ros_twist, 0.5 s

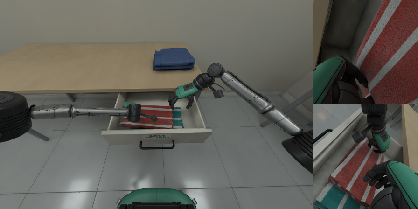R 534 -121 787, 0 1 -100, 0 100 1, 61, tips 15 9 124, 21 85 126, 4 85 125, -13 86 122, -27 88 109. L 553 163 682, 3 47 -88, -100 4 -2, 7, tips 14 -31 124, 15 -63 125, 6 -44 74, -10 -40 66, -21 -39 59. Base. Head 0 35. Camera 188 0 1197, 66 0 -75, 0 -100 0

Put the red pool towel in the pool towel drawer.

right_twist: {linear: {x: 0.000, y: 0.000, z: 0.000}, angular: {x: 0.00, y: 0.00, z: 0.00}}
right_gripper: {position: 0.061}
right_thumb: {thumb_x: 0.000, thumb_y: 0.000, thumb_z: 0.000}
right_index: {index_x: 0.000, index_y: 0.000, index_z: 0.000}
right_middle: {middle_x: 0.000, middle_y: 0.000, middle_z: 0.000}
right_ring: {ring_x: 0.000, ring_y: 0.000, ring_z: 0.000}
right_little: {little_x: 0.000, little_y: 0.000, little_z: 0.000}
left_twist: {linear: {x: 0.000, y: 0.007, z: 0.020}, angular: {x: 0.00, y: 0.00, z: 0.00}}
left_gripper: {position: 0.009}
left_thumb: {thumb_x: 0.001, thumb_y: 0.003, thumb_z: 0.001}
left_index: {index_x: 0.000, index_y: -0.002, index_z: 0.000}
left_middle: {middle_x: 0.000, middle_y: 0.000, middle_z: 0.000}
left_ring: {ring_x: 0.000, ring_y: 0.000, ring_z: 0.000}
left_little: {little_x: 0.000, little_y: 0.000, little_z: 0.000}
cmd_vel: {linear: {x: 0.000, y: 0.000}, angular: {z: 0.000}}
head: {pan: 0.00, tilt: 0.00}
